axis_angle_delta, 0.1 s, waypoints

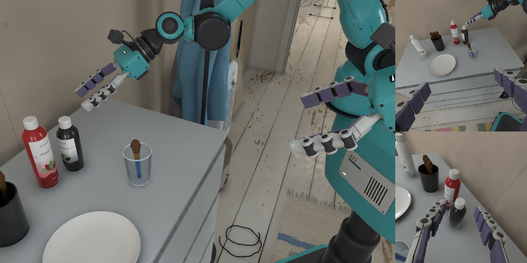R 774 -317 1201, 84 8 -54, 9 -100 0, 56. L 501 94 1337, 57 -58 -58, -69 -72 4, 116. Camera 809 409 1618, -33 -73 -60, -92 38 5

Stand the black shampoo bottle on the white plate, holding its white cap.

right position: 3.8 0.1 -3.0; rotation: 0.04 0.50 0.87 0.1
left position: 0.0 0.1 0.0; rotation: -0.82 -0.56 0.06 0.1
